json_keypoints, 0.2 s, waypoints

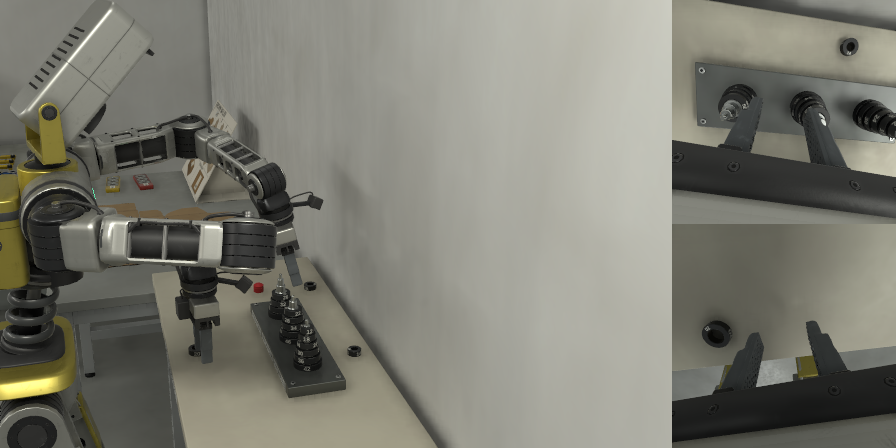R 281 -91 49, 0 0 -100, 3 -100 0, 47. L 492 0 140, 24 -4 -97, -16 -99 0, 45. Base. Camera 51 -1527 813, 31 89 -33, 94 -33 0
{"right": {"points": [281.4, -90.6, 169.4, 280.4, -57.4, 49.3, 282.6, -124.3, 49.4]}, "left": {"points": [463.3, 5.1, 256.4, 486.6, -32.0, 140.1, 496.7, 32.1, 139.8]}, "base": [0.0, 0.0, 0.000]}

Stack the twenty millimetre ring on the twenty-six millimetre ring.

{"right": {"points": [282.2, -41.3, 164.1, 277.4, -7.9, 44.1, 286.7, -74.3, 44.0]}, "left": {"points": [484.6, 51.6, 248.8, 509.4, 15.6, 132.4, 516.7, 80.0, 132.1]}}
